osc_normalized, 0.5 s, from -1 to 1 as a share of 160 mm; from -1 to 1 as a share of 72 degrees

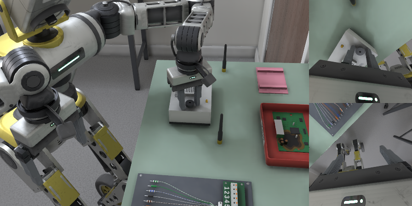R 301 -221 213, 0 0 -100, 0 -100 0, 110. L 361 181 74, 0 0 -100, -62 -79 0, 35. Base. Camera 733 -459 725, -46 60 -66, 82 56 -7

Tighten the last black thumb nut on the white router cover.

[0.000, 0.000, 0.000, 0.000, 0.000, 0.000, -1.00, 0.005, -0.001, 0.000, 0.000, 0.000, 0.520, 0.37, 0.000, 0.000, 0.000]
